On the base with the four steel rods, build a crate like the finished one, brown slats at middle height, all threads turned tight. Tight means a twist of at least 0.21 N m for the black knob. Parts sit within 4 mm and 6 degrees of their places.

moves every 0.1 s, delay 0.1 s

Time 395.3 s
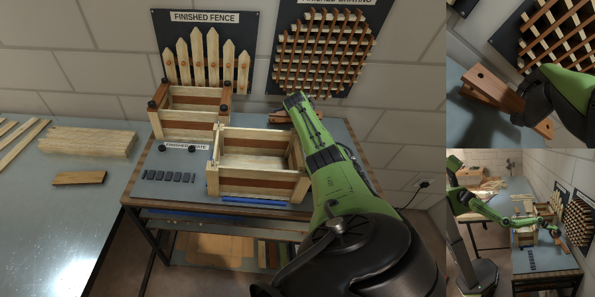C547 R581642437532589531516462591033t515521624i524569625m507570625r490542556e566603326 E465547

R525459508515493493500
R531460503512493491500
R536463499510494490500
R536469497508494489500
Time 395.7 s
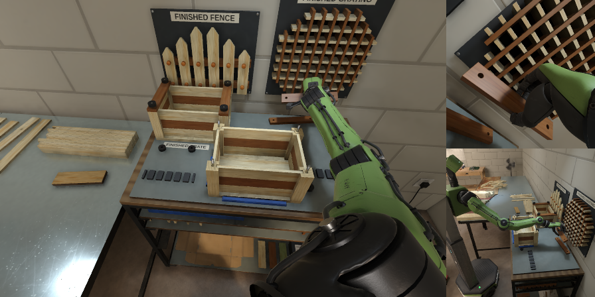C547 R594624439538577551502445583033t515521624i524569625m507570625r490542556e579597321 E465547

R533475495505494489500
R525481495503495491500
R516487496502497494500
R508494498501499497500
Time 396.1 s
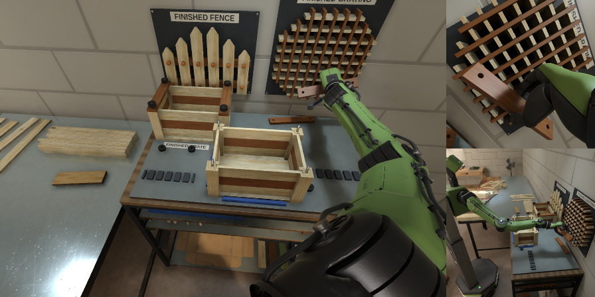C547 R605616438543569558488441580033t515521624i524569625m507570625r490542556e588591317 E465547

hold
R500500500500500499500
hold
B500500499
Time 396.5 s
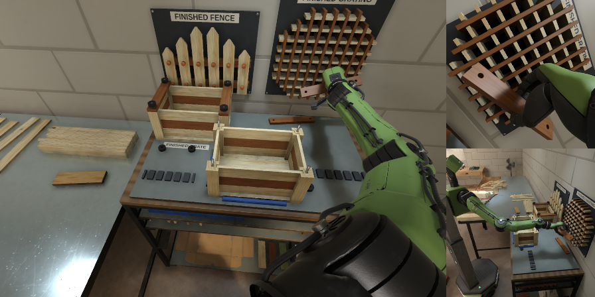C547 R606615438544569558487441580033t515521624i524569625m507570625r490542556e589590317 E465547

B500500490
B500500473
R501500499 B500500455
R503500498 B500500442
